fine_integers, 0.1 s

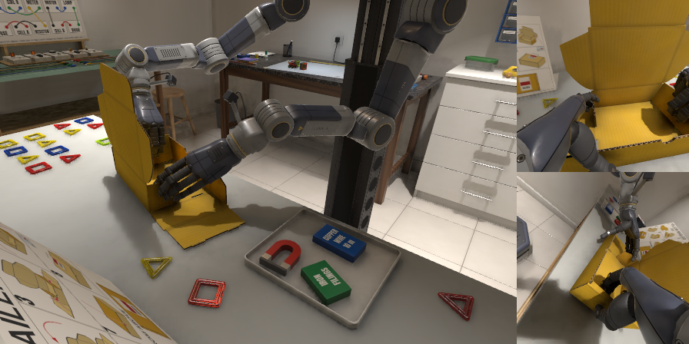R 578 -257 845, 17 -5 -98, 13 99 -2, 20, tips 15 35 122, 23 71 124, 6 69 124, -10 40 62, -21 39 56. L 598 -60 842, 9 -60 -80, -99 -2 -10, 96, tips 16 23 116, 25 -122 114, 0 -123 114, -13 -117 115, -28 -111 97. Base. Camera 961 498 1209, -65 -60 -47, -69 72 3
57773,-25655,84523,1968,29640,-530,2026,1468,3475,12194,2332,7094,12438,597,6909,12395,-960,4041,6233,-2120,3938,5610,59757,-5956,84195,18745,-19024,7249,9600,1582,2310,11633,2473,-12152,11430,20,-12307,11431,-1272,-11687,11539,-2761,-11107,9743,0,0,0

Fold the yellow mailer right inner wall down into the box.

57795,-25648,84037,2082,29624,-336,0,1846,6326,10898,2221,5651,12075,598,5424,11889,-1010,4114,5943,-2103,4020,5480,59596,-6219,83629,18628,-18997,7180,9600,1548,2170,11698,2046,-11800,11564,433,-12083,11564,-1278,-11666,11554,-2842,-11356,9487,-6,10,-1
